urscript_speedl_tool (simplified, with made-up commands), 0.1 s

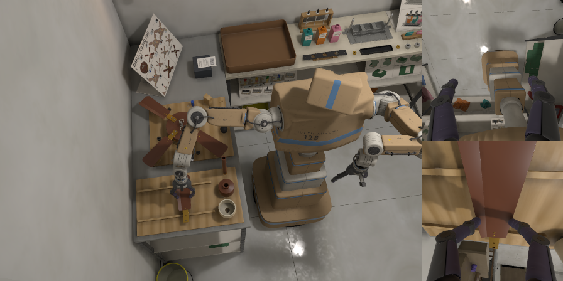R -254 1688 544, -6 96 -27, 99 9 9, 51, tips 0 -30 145, 0 38 146. L 544 1532 567, 0 100 0, -99 0 -12, 126, tips 0 75 146, 0 -74 147. Base. Camera 1754, -6 89 45, 100 7 0

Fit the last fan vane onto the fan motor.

right: speedl(in_tool([0.049, -0.012, -0.161, 0.04, -0.01, 0.22]), a=5)
right: rq_move(183)
right: set_thumb([0.000, 0.000, 0.000])
right: set_index([0.000, 0.000, 0.000])
left: speedl(in_tool([0.003, 0.001, 0.001, 0.00, 0.00, 0.00]), a=5)
left: rq_move(0)
left: set_thumb([0.000, 0.000, 0.000])
left: set_index([0.000, 0.000, 0.000])
set_base([0.000, 0.000, 0.00])
